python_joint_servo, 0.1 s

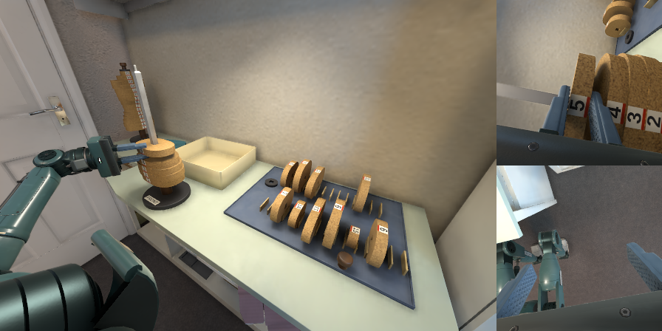R joints 0 106 30 120 -60 106 -141, 300 -358 222, 0 0 -100, 0 -100 0, 110. L joints 149 123 -114 78 138 -76 -159, 349 607 201, 86 -50 -1, -1 1 -100, 24. Torso joints 249. Base. Head 34 28. Camera 105 51 425, 73 50 -47, 56 -83 0
right.servo_j([0.000, 1.848, 0.520, 2.103, -1.051, 1.848, -2.461])
right.gripper.move(0.110)
left.servo_j([2.607, 2.144, -1.984, 1.361, 2.411, -1.331, -2.771])
left.gripper.move(0.024)
torso.move(0.249)
base.move(0.000, 0.000, 0.000)
head.move(0.596, 0.490)

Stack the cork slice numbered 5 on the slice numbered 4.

left.gripper.move(0.036)
head.move(0.599, 0.490)
